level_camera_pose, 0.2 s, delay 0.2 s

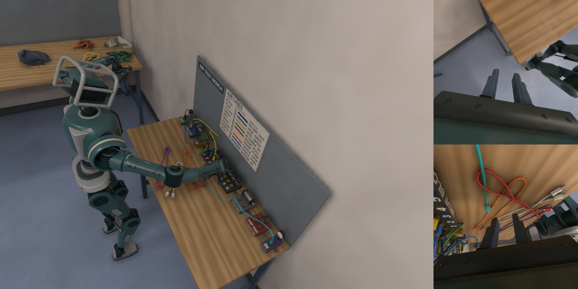R 61 1234 976, -50 81 32, -55 -1 -84, 27. L -482 1061 1515, 27 96 -9, -28 -1 -96, 27. Base. Camera 1344, 9 70 71, 99 -13 0
R515809494450581532445499416027 L380765629527596491472499404027 B500500500

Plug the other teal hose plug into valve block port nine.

R518815503455571554423499437027 L380765629528596491472499404027
